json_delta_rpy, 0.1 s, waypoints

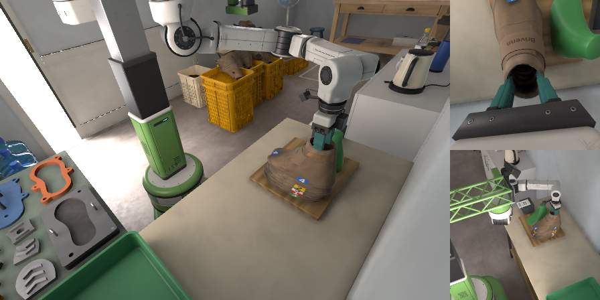R 786 127 243, 0 0 -100, -1 100 0, 46. Base. Camera 987 -451 701, -58 51 -63, 71 70 -9

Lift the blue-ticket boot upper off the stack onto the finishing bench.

{"arm": {"position": {"x": 0.3, "y": -0.5, "z": 45.6}, "rotation": {"roll": -0.2, "pitch": -0.1, "yaw": -0.4}, "grip": 0.55}, "base": {"forward": 0.0, "left": 0.3, "turn_left": 0.0}}
